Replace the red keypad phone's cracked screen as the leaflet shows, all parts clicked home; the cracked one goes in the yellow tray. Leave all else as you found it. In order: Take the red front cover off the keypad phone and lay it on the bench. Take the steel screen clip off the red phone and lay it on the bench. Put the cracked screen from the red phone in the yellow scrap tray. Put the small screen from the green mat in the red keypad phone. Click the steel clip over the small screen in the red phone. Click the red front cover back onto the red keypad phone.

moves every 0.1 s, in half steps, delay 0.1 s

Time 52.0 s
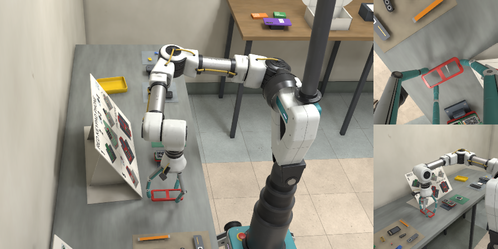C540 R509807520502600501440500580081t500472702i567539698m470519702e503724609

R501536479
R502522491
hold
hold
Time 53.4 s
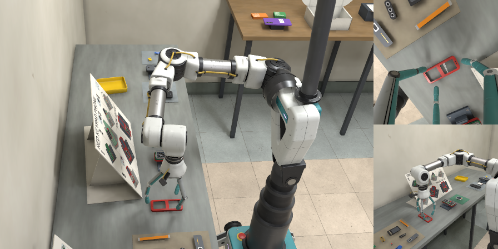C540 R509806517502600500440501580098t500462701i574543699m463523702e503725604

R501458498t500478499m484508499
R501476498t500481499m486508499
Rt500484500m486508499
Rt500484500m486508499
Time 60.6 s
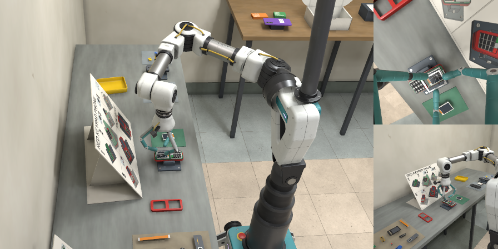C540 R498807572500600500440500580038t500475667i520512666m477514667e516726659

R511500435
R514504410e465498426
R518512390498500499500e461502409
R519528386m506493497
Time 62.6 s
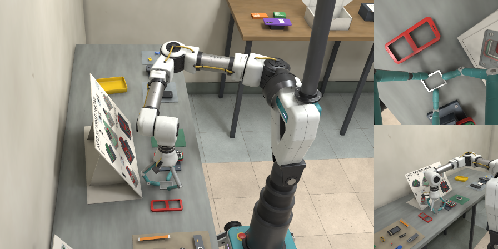C540 R502821541501600497440503580038t500474667i520512667m477514668e505733630

R500468510t500497500i505503500m497502500
R497450530t500497501i505502501m498501500
R494440551502500501500
R492442576
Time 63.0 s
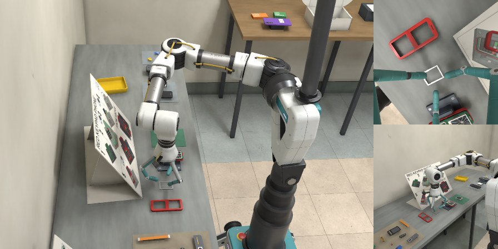C540 R502815544501600497440503580046t500471667i525515667m474516668e506731633

R489452596t500499500
R487470606502500501500e539480599
R486488609
R490504593504500501500
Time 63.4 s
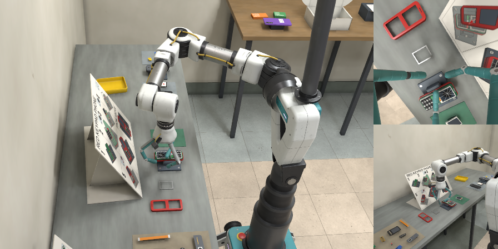C540 R500808560500600498440501580048t500469668i526515667m474516668e510726647

R493518572
R496522542
R499524519
R501518506
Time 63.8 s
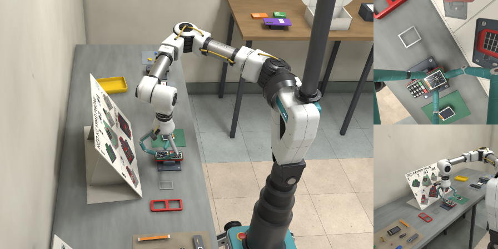C540 R498811572500600499440500580048t500469668i526515667m474516668e516727658

hold
hold
R501500498
hold
hold
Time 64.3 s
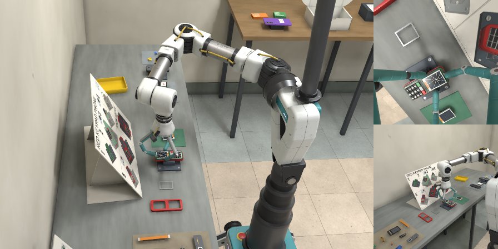C540 R498813573500600500440500580048t500469668i526515667m474516668e516728659

hold
Rt500503500i497499500m502498500
Rt500505500i496498500m504497500
Rt500505500i496498500m504497500
Rt500501500i496497500m504497500
Ri496497500m501500500
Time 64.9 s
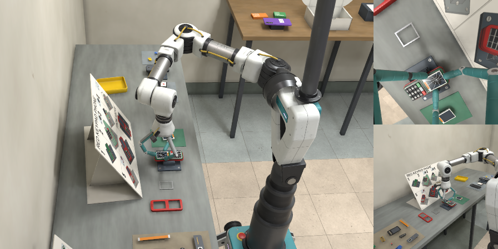C540 R498813573500600500440500580039t500474668i522513667m477513668e516728659

Rt500499500i499500500
Rt500504499i497499499m503498498
Rt500506497i496498497m505497497
Rt500503498i497499498m503498498
Rt500502499i497498499m504497498
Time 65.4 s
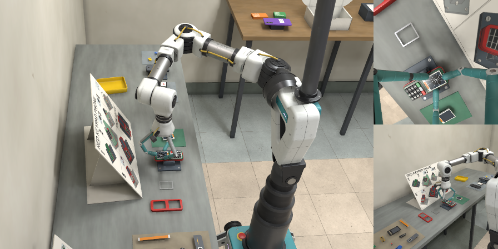C540 R498813573500600500440500580036t500476666i520512667m478513667e516728659

hold
R503496497t500503499i496498498m505496497
R503492497t500504499i495497498m506496497
R503486497t500503499i496498498m505496497
R503474497t500504499i495497498m505495497
R504466499t500503499i497498499m504495498
R502468500
R502476500i499500500
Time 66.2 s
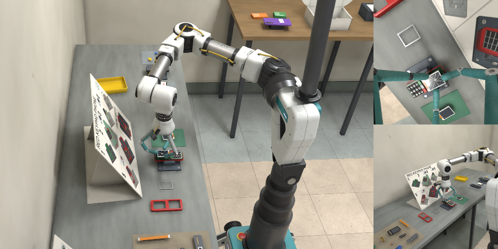C540 R498810573500600500440500580034t500476667i518510666m479513667e516727659

R501484498
hold
hold
hold
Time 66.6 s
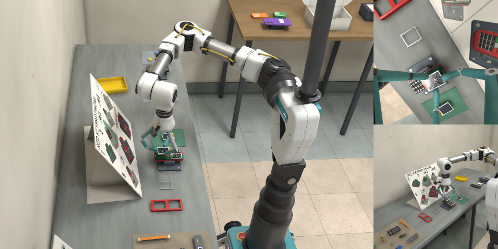C540 R498807573500600500440500580034t500476667i518511666m479513667e516725659

R499498504500498500500
R497496511501498504500
R487490532502494510500t500504497i499499499m504495498
R477484555504490516500
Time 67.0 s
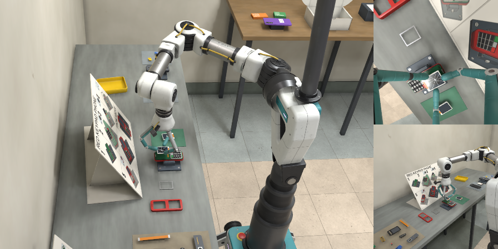C540 R497807574499600500439499579034t500476667i518511666m479513667e517725660

R467478581508486523500
R459474599509484529500e562482581
R454470611510482531500
R451470615508482533500
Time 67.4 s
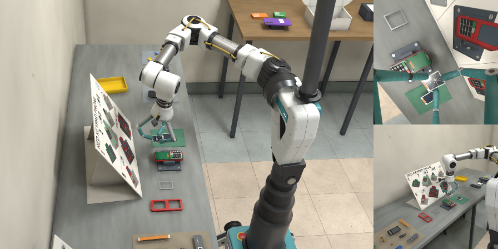C540 R490804588485599503434488574034t500475666i518511666m479513667e523723669

R451472617510480532500
R449470616510480532500
R449470616510480532500t500505499i499499500m503494498
R449472616510482531500
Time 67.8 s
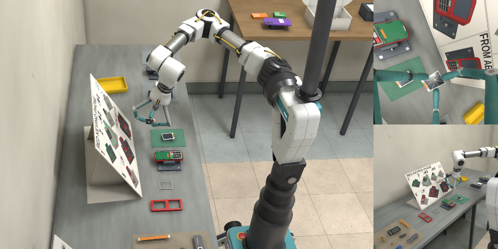C540 R480799608467594505430472565034t500475666i518511666m479513667e538723684

R445478617513482526500
R442482616515484519500
R438490615517484512500t500505497m504494497
R436494613520484507500t500506497
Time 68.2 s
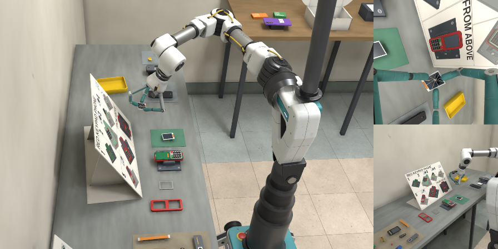C540 R469795628453588507428458555034t500475667i518510666m478513667e553726695

R434496614521484503500
R434496614521486501500i499499500m505493497
R434498614521486501500i499498500
R434498614521486501500
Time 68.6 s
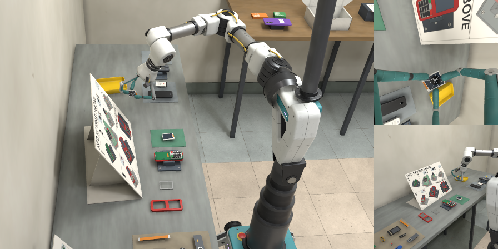C540 R457795648451587512424451543034t500476666i518510666m478513667e559728698

R433498612521486501500
R435500609520486497500i498499499
R437508602514486490500
R441516593508486482500e463492483
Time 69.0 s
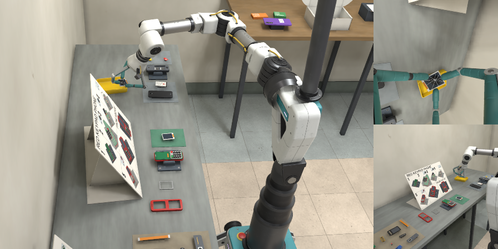C540 R446795668451585518420448531034t500476666i518510667m478513667e560729698

R443526584501488473500e441488469
R447532577496488466500
R449538568493490463500
R455540559491492463500
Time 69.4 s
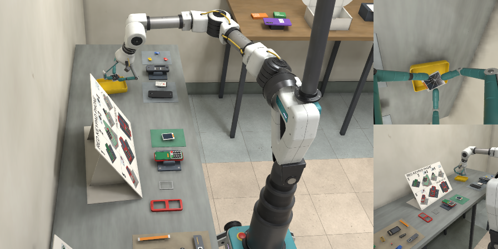C540 R437801682465593515410463524034t500476666i518510667m478513667e551728694

R467540541493494473500
R480536528496496483500
R493526514498498490500e464528470
R500514506e479526483
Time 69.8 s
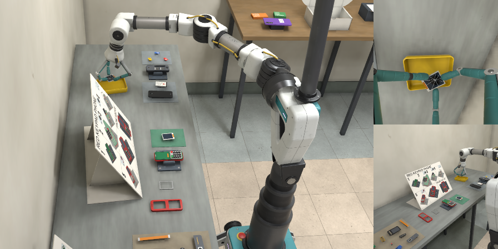C540 R432809689481598509405479522034t500476666i518510667m478513667e537729684

hold
hold
hold
hold
hold
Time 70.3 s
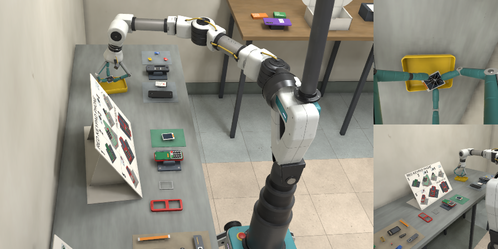C540 R431810690482598509404480522034t500476666i518510667m478513667e535732682

R503500497
R503504497
R505514495
R505522495
R505526495500498502500
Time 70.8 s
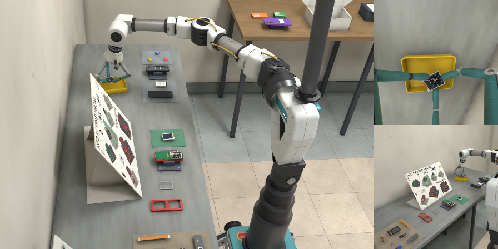C540 R432811690482598509405480522034t500476666i518510667m478513667e535732683

R503526497
R503522497
R503518497
R503512497
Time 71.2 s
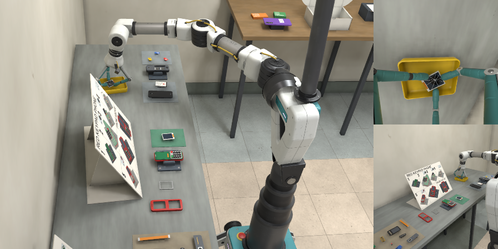C540 R432816690481598509404480521034t500476666i518510667m478513667e535734683

R503506497
hold
R503498497
hold
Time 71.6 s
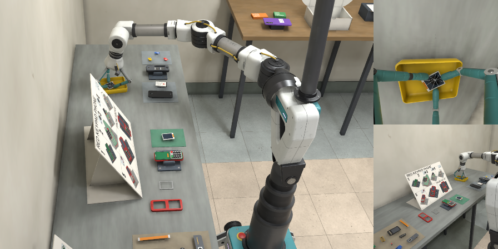C540 R432818689481598509404479521034t500476666i518510667m478513667e535735683

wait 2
Ri499500499
hold
R503494497
hold
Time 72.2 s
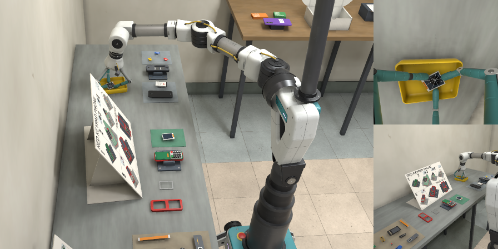C540 R432818689481598509404479521034t500476666i518510666m478513667e535735683

hold
hold
hold
Rt500503499m503496499
R504494499t500499500i499500500m501500500
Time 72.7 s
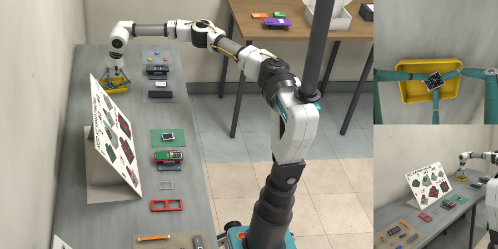C540 R432818689481598509404479521034t500476666i518510666m478513667e535735683

R504492499i501501500m499500500
R505488497t500498500i502501500m498501500
R508478492500502502500t500497500i505502500m497502500
R516466483501504506500t500496501i507504501m496502500
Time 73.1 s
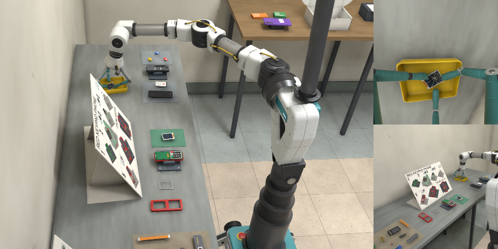C540 R432817689481598509404479521037t500474666i519511666m477513668e535735683

R531452467501506514500
R549440449503508522500t500498501
R567432430503512530500
R578428416502514534500
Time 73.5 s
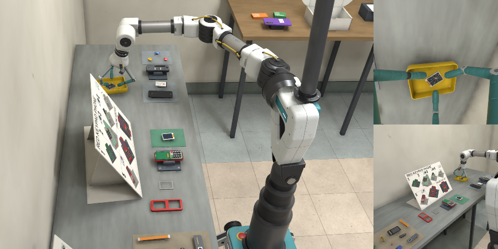C540 R436810684473595512408471524047t500470668i525515667m473515668e543732689

R584430409502516534500
R585436404502516532500
R587448402496516526500
R588464400492516518500
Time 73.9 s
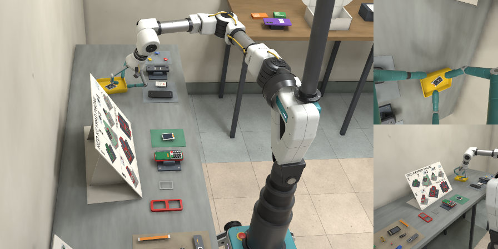C540 R449798669455588517418452532047t500470668i526515667m473515668e559731698

R588478400486516510500
R590488397482516502500
R590494397481516499500
R590496397481516499500
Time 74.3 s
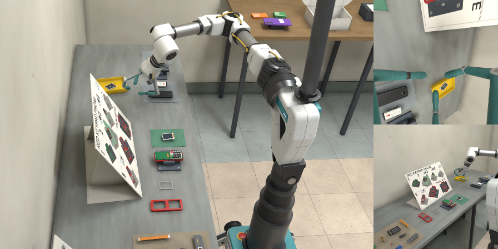C540 R463794652451586514425450543047t500470668i526515667m473515668e565731701

R590500399481516497500
R588502400480516495500e486490495
R583508403482516486500
R576516409484516479500
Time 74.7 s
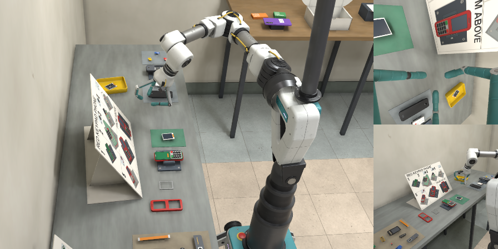C540 R478795635453588509429457556047t500470668i526515667m473515668e564731700

R567528415486516468500
R562538420488516462500
R557542424489516457500
R556544426489516455500
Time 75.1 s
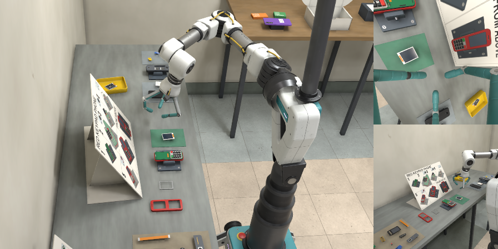C540 R491801621470595506429474565047t500470668i526515667m473515668e554729696

R553544431489514457500
R548544438491512463500e453510469
R536538454493508473500e467508477
R524532471496506483500
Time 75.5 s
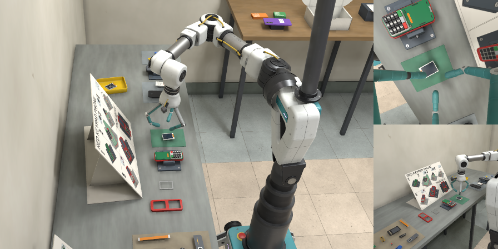C540 R501809609494600502431494572047t500470668i526515667m473515668e543730689

R513522484
hold
R503504497498500499500
hold
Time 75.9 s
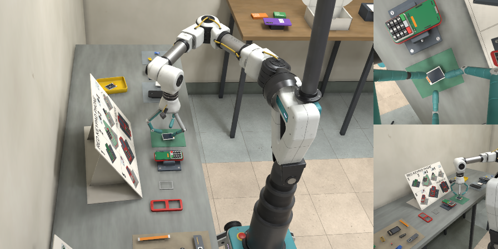C540 R503813607500600501432499573047t500470668i526515667m473515668e539731686

hold
hold
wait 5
R501502498
R501506498
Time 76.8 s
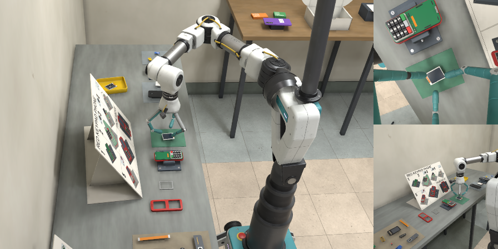C540 R503813607500600500432500573047t500470668i526515667m473515668e540731687

R501514496
R501520496
R501522496
R501522498
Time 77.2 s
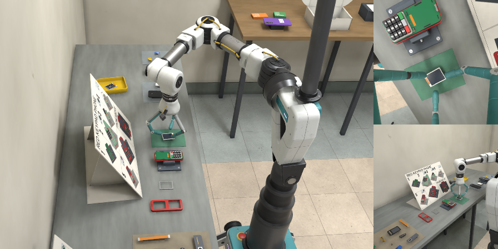C540 R503815606500600500432500573047t500470668i526515667m473515668e539732686

R501516498
hold
R501502498500500502500
hold
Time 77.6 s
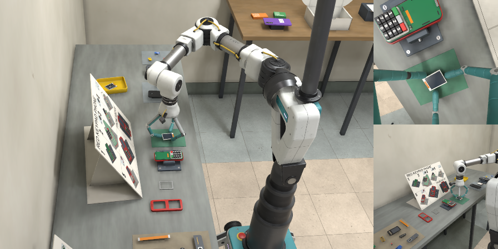C540 R503819606500600500432500573047t500470668i526515667m473515668e539733686

hold
hold
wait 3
R501496498t500505500i496498501m505498500
hold
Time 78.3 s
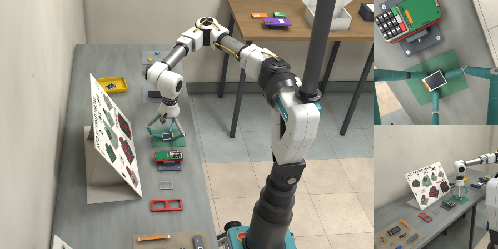C540 R503819606500600500432500573047t500470668i526515667m474515668e539733686

R501496498502500500500t500505500i496498500m504498500
Rt500501500i495497500m500499500
Rt500502499i497498499m503498499
Rt500505497i495497497m506496497
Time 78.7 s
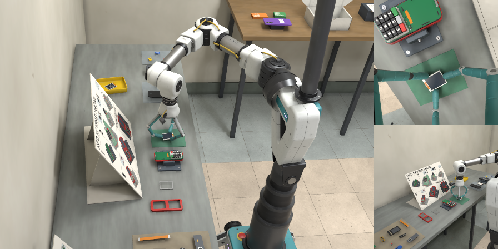C540 R502818606500600501432499573038t500475668i521512668m477513668e539733686

Ri497498498
Ri496498498m506496497
Rt500505498i495497498m506495497
Rm507495497
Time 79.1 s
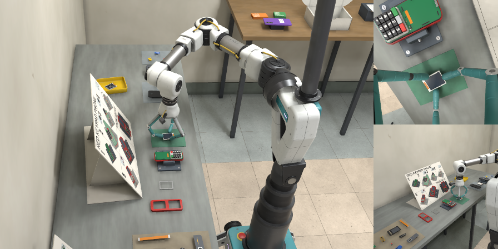C540 R503818606500600501432499573035t500476666i520511667m478514667e539733686

R501496498
R503490497
R501476498m506494497
R501464498t500506498
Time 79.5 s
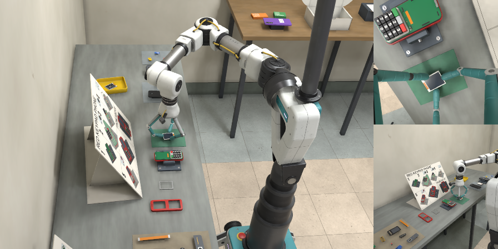C540 R503818606500600501432500573034t500476666i519510667m479514667e538733685

R502464500
R504472499m506493497
hold
hold
